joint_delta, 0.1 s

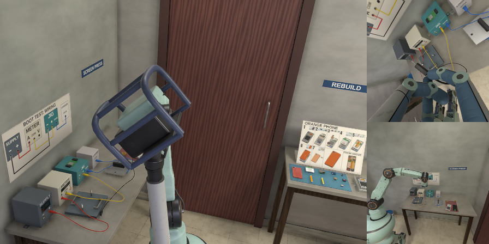R joints 74 27 77 49 82 74, 317 -467 1177, 62 24 -75, -70 -27 -66, 12, tips 0 25 108, 7 4 141, -7 4 141. Torso joints 278. Base. Camera -250 989 2006, 17 -88 -43, -97 -22 8

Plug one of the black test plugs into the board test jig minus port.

R508481454558435657488i493499497m509499495 B500500500
